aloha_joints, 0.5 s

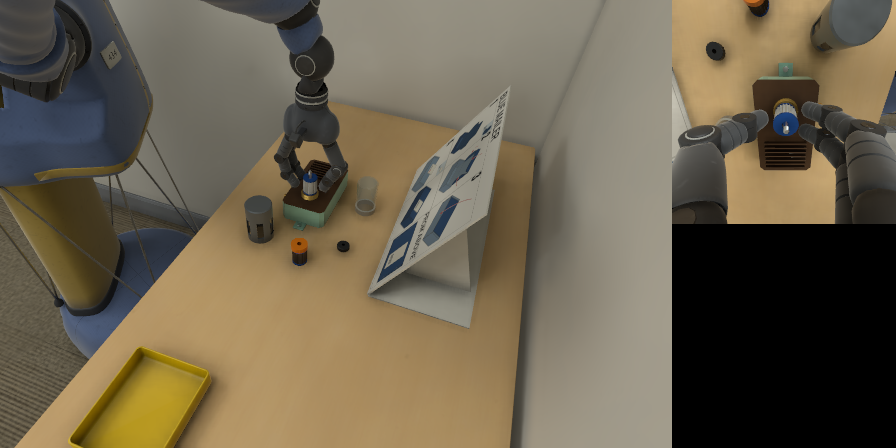R joints -29 134 27 128 -58 22 7, 587 -363 90, 0 0 -100, -86 51 0, 39, tips 0 -31 176, 15 31 178, -15 30 178. Torso joints 499. Base. Camera 524 -1115 686, 12 71 -69, 99 -12 5
[-0.511, 2.341, 0.475, 2.241, -1.010, 0.387, 0.126, 0.26, 0.000, -0.031, 0.176, 0.015, 0.031, 0.178, -0.015, 0.030, 0.178, 0.499, 0.000, 0.000, 0.000]

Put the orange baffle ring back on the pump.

[-0.450, 2.348, 0.482, 2.231, -1.038, 0.454, 0.114, 0.27, 0.000, -0.032, 0.177, 0.015, 0.031, 0.178, -0.015, 0.031, 0.178, 0.499, 0.000, 0.000, 0.000]
